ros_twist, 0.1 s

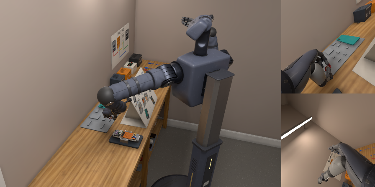R 527 -295 632, 63 77 11, 77 -64 5, 96, tips 15 -12 123, 21 106 124, 4 106 125, -13 107 122, -28 104 102. L 407 373 83, 20 -13 -97, -94 -31 -16, 3, tips 18 -33 106, 18 -58 108, 6 -45 64, -10 -42 57, -22 -41 52. Base. Camera -921 1058 1135, 71 -49 -50, -55 -83 4

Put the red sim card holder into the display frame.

right_twist: {linear: {x: 0.000, y: 0.000, z: 0.000}, angular: {x: 0.00, y: 0.00, z: 0.00}}
right_gripper: {position: 0.096}
right_thumb: {thumb_x: 0.000, thumb_y: 0.000, thumb_z: 0.000}
right_index: {index_x: 0.000, index_y: 0.000, index_z: 0.000}
right_middle: {middle_x: 0.000, middle_y: 0.000, middle_z: 0.000}
right_ring: {ring_x: 0.000, ring_y: 0.000, ring_z: 0.000}
right_little: {little_x: 0.000, little_y: 0.000, little_z: 0.000}
left_twist: {linear: {x: -0.173, y: -0.091, z: -0.039}, angular: {x: 0.10, y: 0.27, z: 0.58}}
left_gripper: {position: 0.000}
left_thumb: {thumb_x: 0.000, thumb_y: 0.000, thumb_z: 0.000}
left_index: {index_x: 0.000, index_y: 0.000, index_z: 0.000}
left_middle: {middle_x: 0.000, middle_y: 0.000, middle_z: 0.000}
left_ring: {ring_x: 0.000, ring_y: 0.000, ring_z: 0.000}
left_little: {little_x: 0.000, little_y: 0.000, little_z: 0.000}
cmd_vel: {linear: {x: 0.000, y: 0.000}, angular: {z: 0.00}}
